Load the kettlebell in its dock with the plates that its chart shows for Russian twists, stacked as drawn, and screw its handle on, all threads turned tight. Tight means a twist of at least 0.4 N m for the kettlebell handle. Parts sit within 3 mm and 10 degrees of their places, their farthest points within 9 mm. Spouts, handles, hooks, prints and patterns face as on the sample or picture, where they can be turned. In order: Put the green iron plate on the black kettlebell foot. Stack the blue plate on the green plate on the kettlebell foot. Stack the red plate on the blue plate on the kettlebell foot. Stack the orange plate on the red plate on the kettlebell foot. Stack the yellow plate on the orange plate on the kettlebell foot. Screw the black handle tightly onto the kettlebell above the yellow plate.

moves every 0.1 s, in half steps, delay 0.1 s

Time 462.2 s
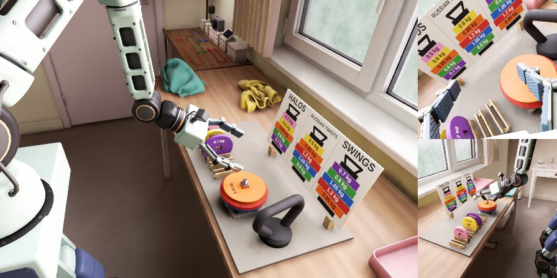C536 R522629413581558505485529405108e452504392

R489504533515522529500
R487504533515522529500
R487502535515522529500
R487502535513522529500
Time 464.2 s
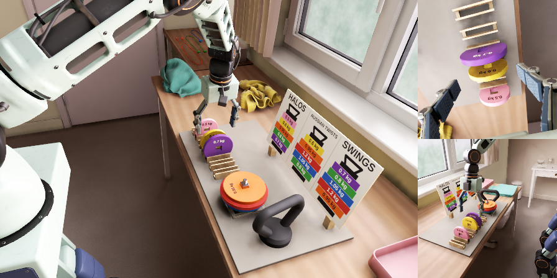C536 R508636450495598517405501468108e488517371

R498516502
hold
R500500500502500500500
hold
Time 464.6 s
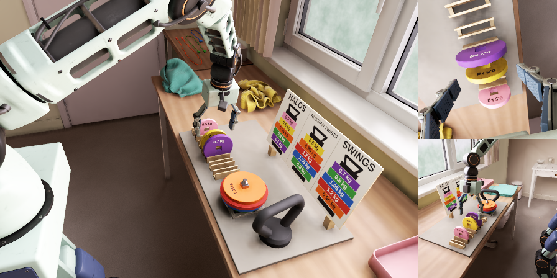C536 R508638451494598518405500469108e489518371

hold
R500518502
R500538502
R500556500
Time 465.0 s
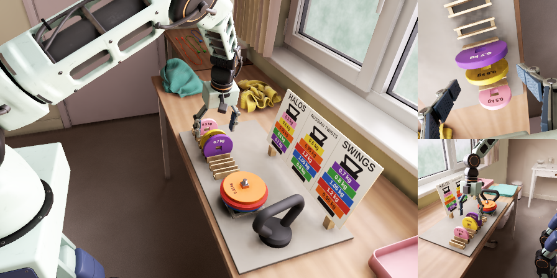C536 R508642451494598518405500469108e490521372

R502558500
R500546500
R500526500
hold
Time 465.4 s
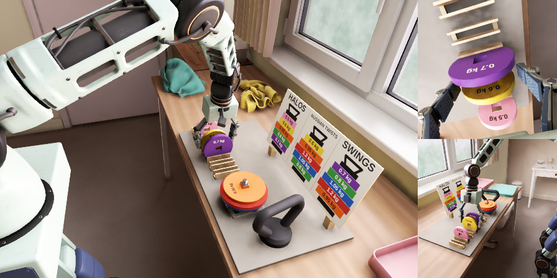C536 R508652451494598518405500469108e491527374

R500502500
hold
R500500500498502500474
hold
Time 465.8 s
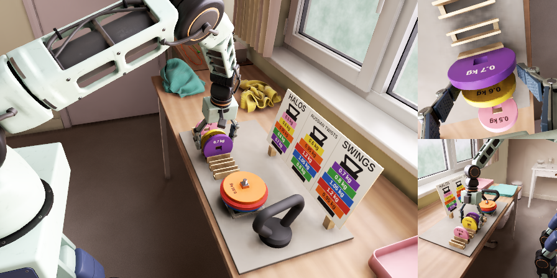C536 R508652451494598518405500469107e491527374

R500500500500500500500
hold
hold
hold
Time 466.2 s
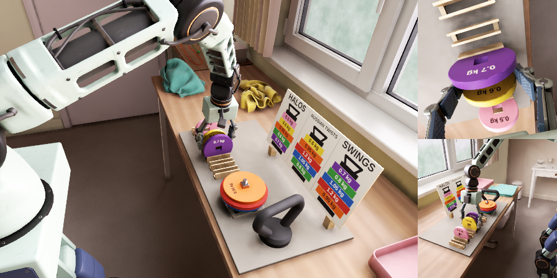C536 R509652451494598518405500469095e491527374

hold
hold
R498486500
R498468500
R502434502
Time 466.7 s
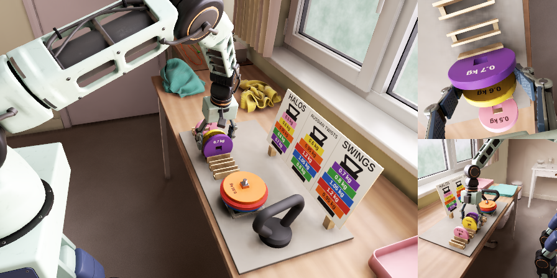C536 R508651450494598517405500469095e490526374

R504406500
R503390494497496494500
R505388487495490488500
R506410475490484483500e468436483
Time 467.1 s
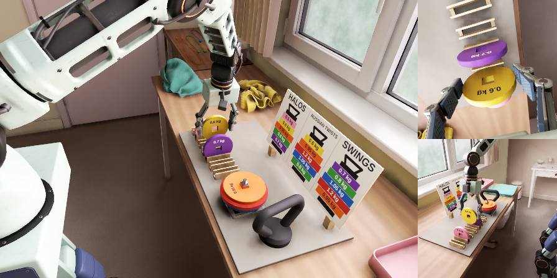C536 R509635450496598517405501468095e488515370

R511440467488480475500
R513470463487478473500
R513484465485478473500
R513496463485478471500
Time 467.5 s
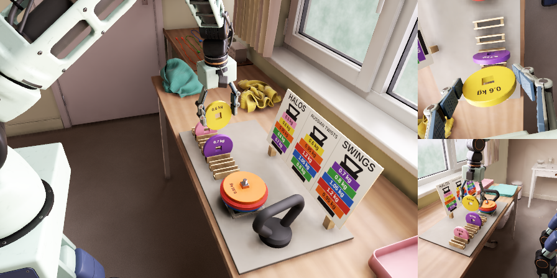C536 R511621443513599508413515453095e477501369

R513500465485478471500
R511502463485478471500
R511502463485478473500
R511502463485478473500
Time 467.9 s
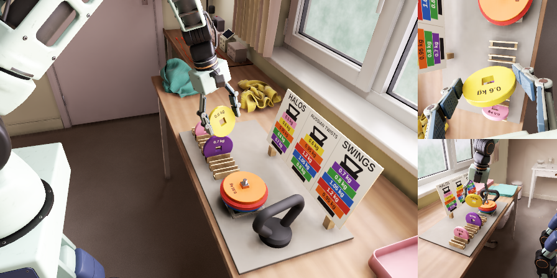C536 R513621436531595502425525439095e471497372

R511502463485478471500
R511502465485478471500
R511504463485478471500
R512502461485478471500
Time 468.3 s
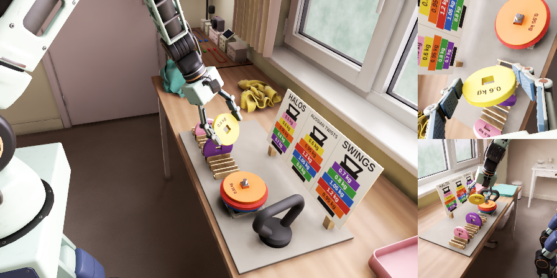C536 R516623428550586499443532424095e461494377

R513502463485478471500
R513502463485478471500
R511502463485478473500
R511502463485478473500
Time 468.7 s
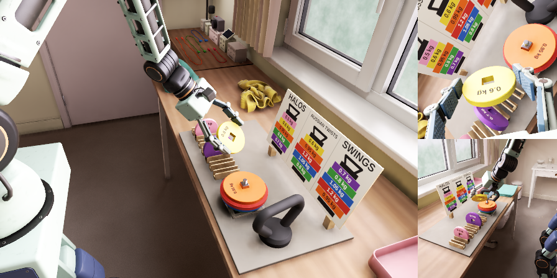C536 R519624420568573500464534413095e454495383

R511502465485478471500
R511502467485478471500
R511502465485478471500
R511502463483478471500
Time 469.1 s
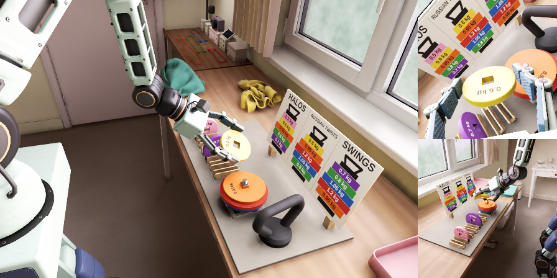C536 R521625412581558506487529405095e452500388

R509502465483480471500
R511502467485480473500e509554531
R511504465485478473500e515564531
R511510463485480471500
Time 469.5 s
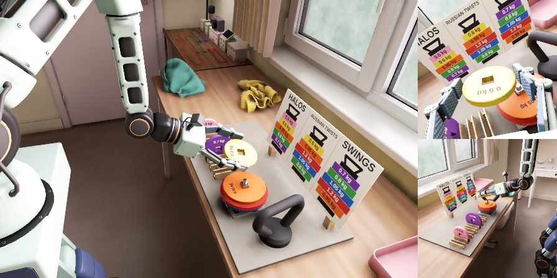C536 R524626404591539517511517402095e454513397

R509514463487480471500
R507524469488482475500
R508532473488484479500
R504534484493490487500
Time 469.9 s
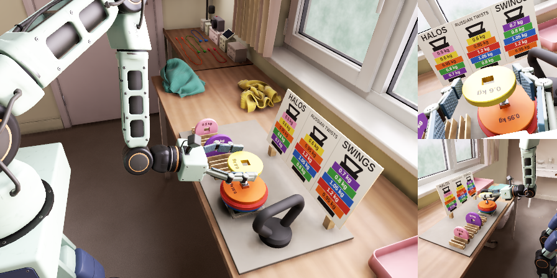C536 R526630397593524527526505404095e456529404

R501526492
R500512498
hold
R498498500500500498500
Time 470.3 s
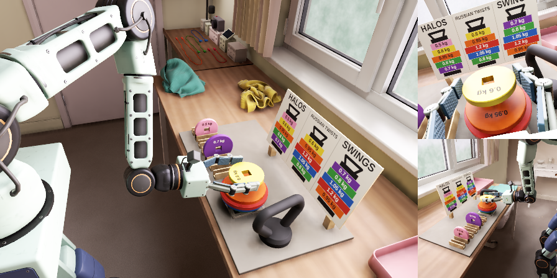C536 R526636395593520530531500405095e457540406

hold
hold
R500510500502500500500
R498524498
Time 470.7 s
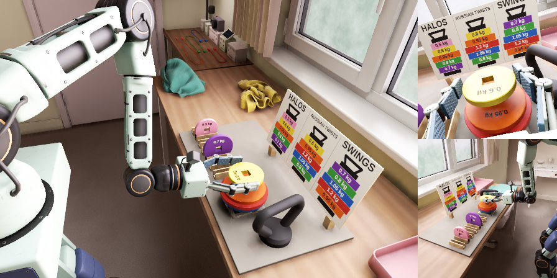C536 R526636395593519530531500405095e458542406

R498534498
R498536500
R500526500
R500514500500500500511
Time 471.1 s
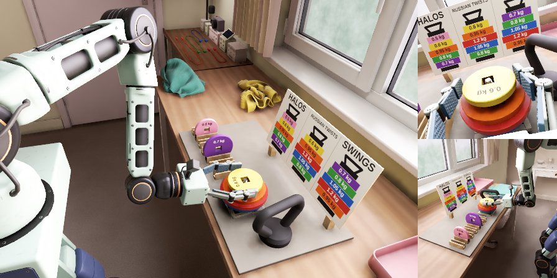C536 R526644395593519530531500405095e458550407

R500504500
hold
hold
hold
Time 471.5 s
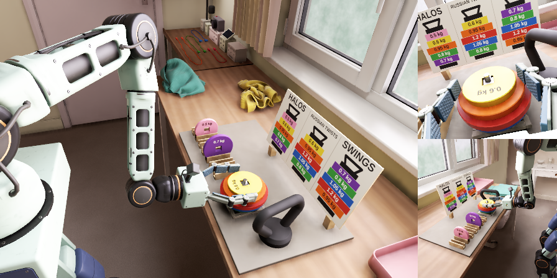C536 R526645395593519530531500405106e458550407

hold
R500478500500500502500
R500456500498500504500
R500446500492498517500
R500450500487498529500
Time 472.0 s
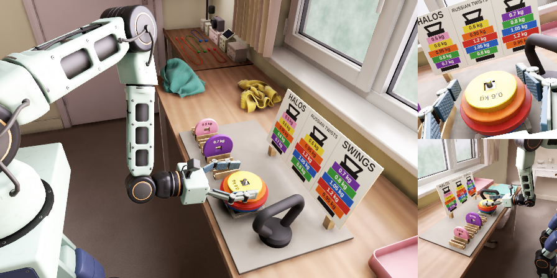C536 R526639395593522530531500405106e458538406

R502460498485498534500
R505470493483496534460
R509476489483496536460
R512480483483496536460e510390417
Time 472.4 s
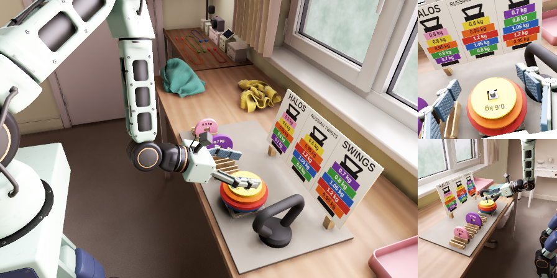C536 R527631394583548528533497406106e458510393

R516486476485498534500e543402385
R518488476487498531500e565416361
R524486476489496531500e553432362
R525486471487494533460e531446381
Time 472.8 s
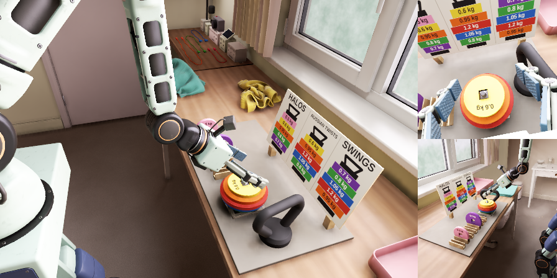C536 R530628390570567523535495407101e465495374

R527488465487494535466e513460406
R529488463485494538500e504472433
R527490463485494538500
R527490465485494538500
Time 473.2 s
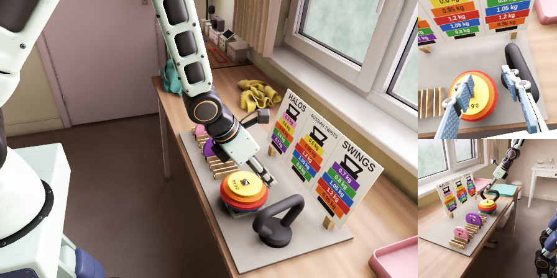C536 R536625382547587517541495409056e469485353

R525492464485494538500e502510524
R525492466485496538500e508524541
R525492466487496535500e516536547
R525494464485496534500e527546548
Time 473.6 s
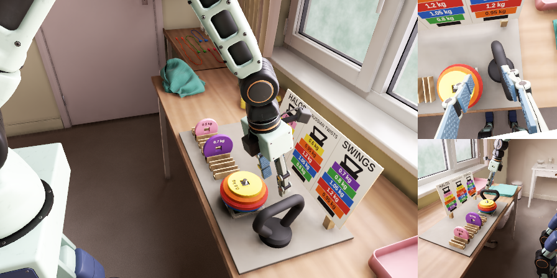C536 R542623374521597509546498411056e471490360

R521496470487496529500e532548539
R514502479490496523500e529542527
R507504487495498513500e518528516
R501502494e507512507
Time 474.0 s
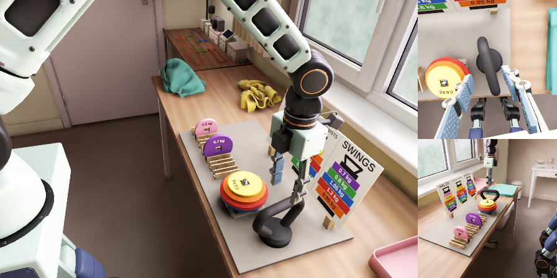C536 R547622368501600501549500413056e477498366

Re500502502
R498500500500500500500
R500500500
hold
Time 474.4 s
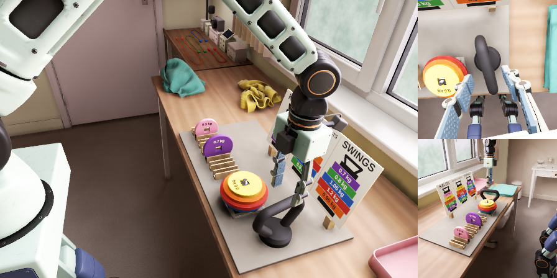C536 R547622368500600501549501413056e477498366

R498510500500500500490
R496524500e504516518
R496542498498500500485e505528532
R496554500e509538533
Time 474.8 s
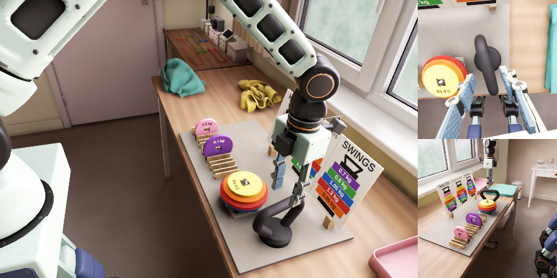C536 R546624367500600501549501413046e477500368

R496554500e512534523
R498540498
R500520498
R500506500
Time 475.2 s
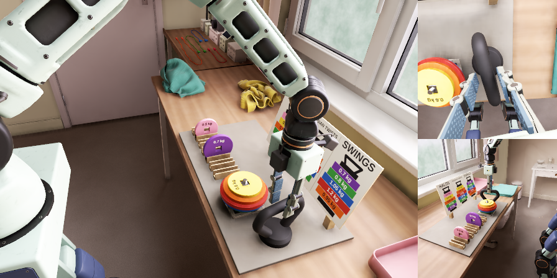C536 R546635367500600500549500413038e480507373

hold
R500500500500502500472
hold
R500500500500500500500
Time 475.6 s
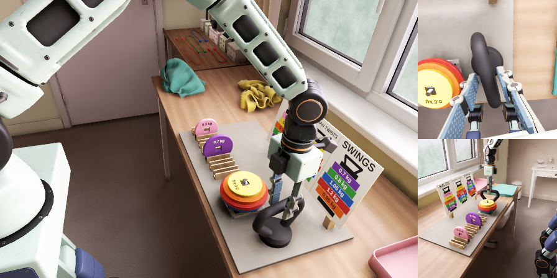C536 R546636367500600500548500412034e480507373

hold
hold
hold
hold
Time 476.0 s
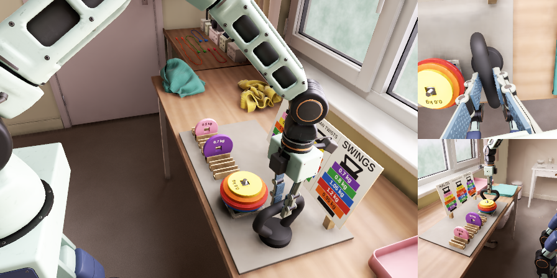C536 R546636367500600500548500412024e480507373

hold
R500484500
R500462502
R500426504500506498500
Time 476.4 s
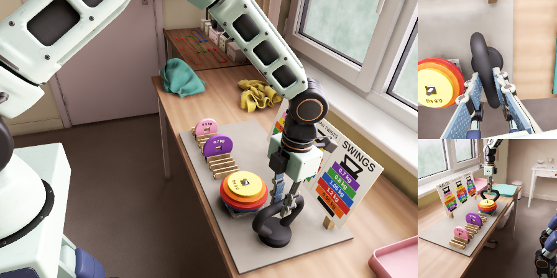C536 R546633368499600500548500412023e479506372

R495402509500516498500
R488412517502526500500
R484440522502534500500
R484464524500538500500
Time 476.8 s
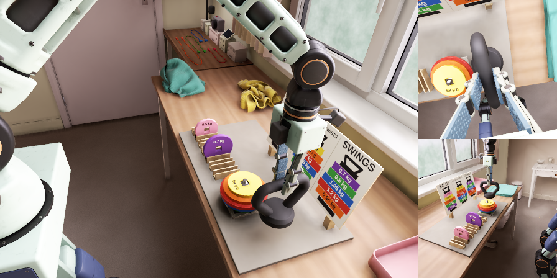C536 R543617371500600500531500405023e470498373

R484472524500538500500
R484478524500538500500
R484480524500538500500
R484482524500538500500
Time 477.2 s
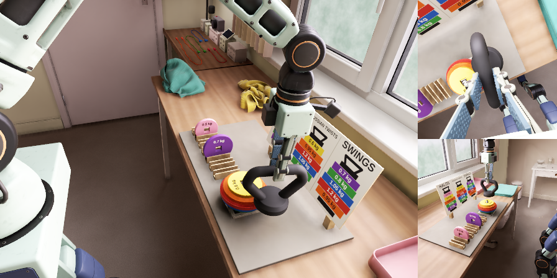C536 R540613375500600500506500400023e466497376

R482482524500538500500
R482482524500538500500
R484480524500538500500
R484480524500538500500
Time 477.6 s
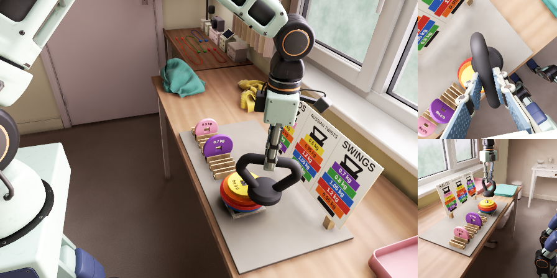C536 R537610381500600500477500403023e461496380

R482482524500538500500
R482482524500538500500
R484482524500538500500
R484482524500538500500
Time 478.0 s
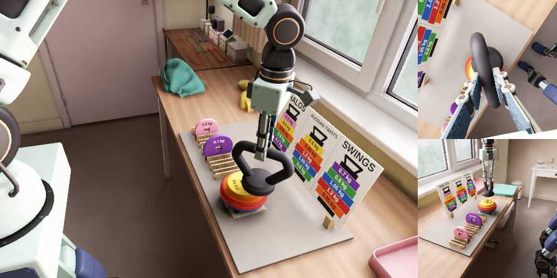C536 R533606387500600500446500416023e454497385

R484482522500538500500
R482486524500538500500
R484490524500538500500
R484502522500536500500
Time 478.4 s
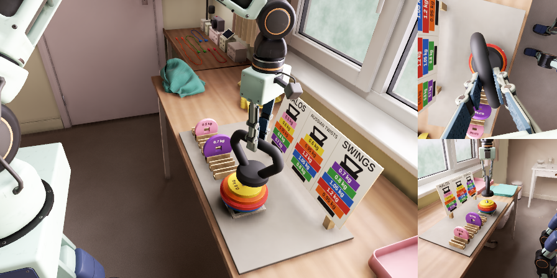C536 R529604392500600500424500435023e449498388

R486512519500532500500
R489522513500520500500
R497522506500508500500
R498514500
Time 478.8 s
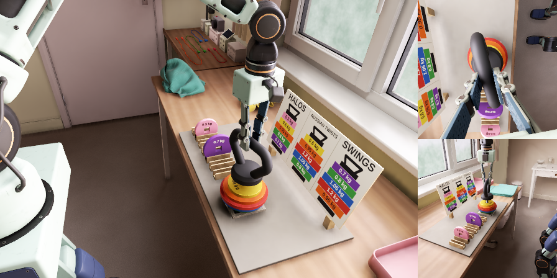C536 R527609395500600500415500448023e448500391

hold
hold
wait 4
R500492500
hold
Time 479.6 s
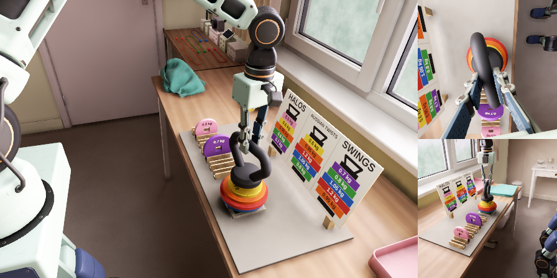C536 R527610395500600500415500448023e448501392

hold
hold
R498500500
R496508502
R494512503
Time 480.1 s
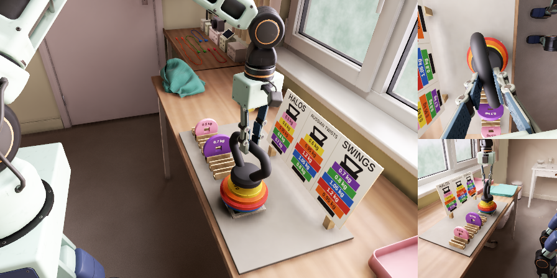C536 R527611395500600500415500448023e448502392

R496510502
R498506500
R500502498
hold
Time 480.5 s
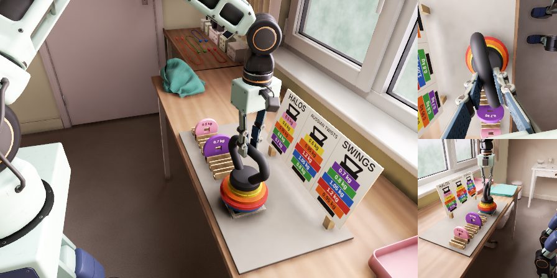C536 R527614395500600500415500448024e449503393

R498498498
hold
hold
R498498500500546500500
R498498500500592500500
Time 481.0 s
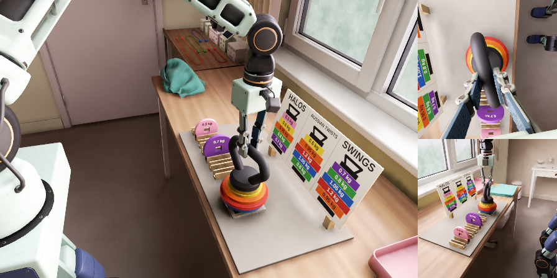C536 R527614395500600500408500460023e448504394

R498498500500608500500
R500498498500610500500
R500498498500608500500
R500498498500602500500
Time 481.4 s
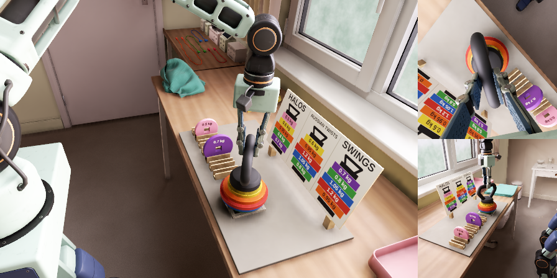C536 R527614396500600500408500540023e446511399

R500494498500562500500
R498490498500524500500
R498488498
hold
